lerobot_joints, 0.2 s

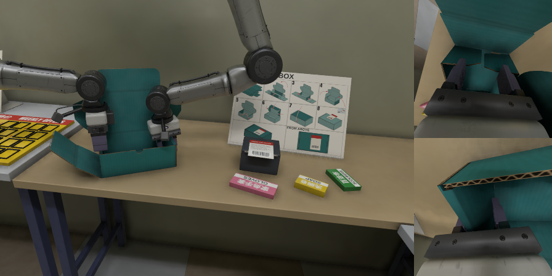R joints -5 31 -82 105 -4 -82 70, 55 -118 36, 4 -14 -99, -24 96 -14, 35. L joints -11 31 -82 115 -7 -82 8, 6 84 86, 0 -1 -100, 97 24 0, 64. Torso joints 605. Base. Camera -771 -123 457, 90 -14 -42, -13 -99 5
{"right_j1.pos": -4.9, "right_j2.pos": 30.6, "right_j3.pos": -82.5, "right_j4.pos": 105.2, "right_j5.pos": -4.1, "right_j6.pos": -82.0, "right_j7.pos": 70.5, "right_grip.pos": 38, "left_j1.pos": -11.4, "left_j2.pos": 31.1, "left_j3.pos": -82.2, "left_j4.pos": 114.6, "left_j5.pos": -7.1, "left_j6.pos": -82.0, "left_j7.pos": 7.8, "left_grip.pos": 68, "t1.pos": 605.1, "forward.pos": 0.0, "left.pos": 0.0, "turn_left.pos": 0.0}

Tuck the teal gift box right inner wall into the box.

{"right_j1.pos": -5.0, "right_j2.pos": 30.2, "right_j3.pos": -82.6, "right_j4.pos": 104.6, "right_j5.pos": -5.6, "right_j6.pos": -85.6, "right_j7.pos": 70.7, "right_grip.pos": 27, "left_j1.pos": -11.5, "left_j2.pos": 30.8, "left_j3.pos": -82.3, "left_j4.pos": 113.1, "left_j5.pos": -7.6, "left_j6.pos": -81.2, "left_j7.pos": 8.1, "left_grip.pos": 69, "t1.pos": 604.3, "forward.pos": 0.0, "left.pos": 0.1, "turn_left.pos": 0.0}
